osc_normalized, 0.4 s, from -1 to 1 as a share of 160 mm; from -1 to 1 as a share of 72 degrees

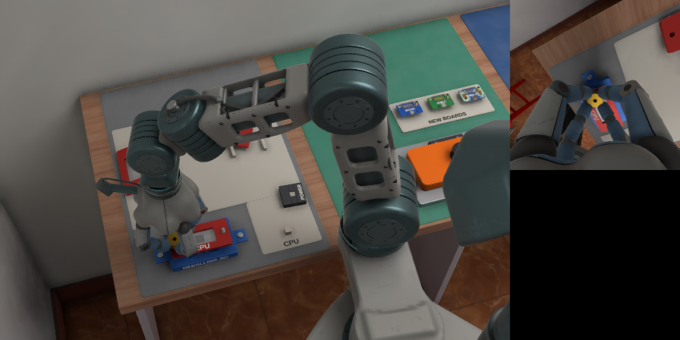R 453 56 904, 0 0 -100, -31 -95 0, 20, tips 0 -19 157, 20 0 157, 0 20 157, -20 0 157. Camera -20 461 1941, 35 -47 -81, -82 -58 -1

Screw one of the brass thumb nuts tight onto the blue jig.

[0.000, 0.000, -0.006, 0.001, 0.000, -0.074, 0.93, 0.000, 0.000, 0.000, 0.000, 0.000, 0.000, 0.000, 0.000, 0.000, 0.000, 0.000, 0.000]
